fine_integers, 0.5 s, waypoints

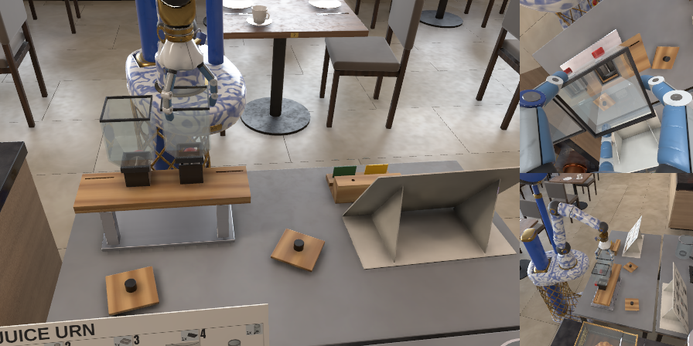R 390 -77 372, 1 0 -100, 97 24 1, 113, tips 0 -69 148, 51 30 148, -56 33 147. Base. Camera 1294 -304 891, -71 33 -62, 40 92 3
38983,-7700,37152,19357,24716,106,11305,0,-6923,14767,5104,3028,14762,-5613,3277,14697,0,0,0

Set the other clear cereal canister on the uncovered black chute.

39008,-7608,36009,19356,24722,111,9855,0,-4732,14929,2403,1422,14476,-2633,1183,14498,-1,-8,0
